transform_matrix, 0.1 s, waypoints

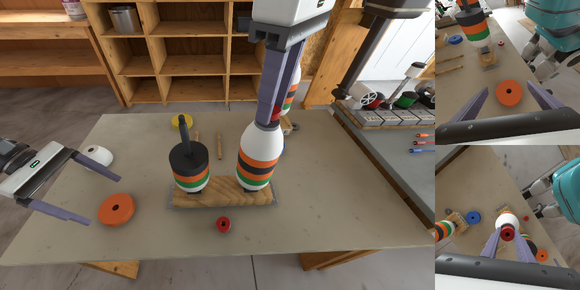R 407 -94 311, 0 0 -100, -75 66 0, 37. L 356 301 75, -13 -71 -69, -98 18 0, 110. Base. Head 0 46. Camera 150 0 490, 69 0 -72, 0 -100 0
right matrix: -0.660 -0.751 0.000 0.407 -0.751 0.660 0.000 -0.094 0.000 0.000 -1.000 0.311; gripper: 0.037
left matrix: -0.129 -0.983 -0.128 0.356 -0.682 0.181 -0.708 0.301 0.720 -0.005 -0.694 0.075; gripper: 0.110
base: 0.000 0.000 0.000
head: 0.001 0.810

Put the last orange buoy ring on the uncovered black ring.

right matrix: -0.934 -0.358 0.000 0.407 -0.358 0.934 0.000 -0.094 0.000 0.000 -1.000 0.312; gripper: 0.024
left matrix: -0.129 -0.983 -0.127 0.354 -0.682 0.181 -0.708 0.295 0.720 -0.005 -0.694 0.051
head: -0.007 0.808
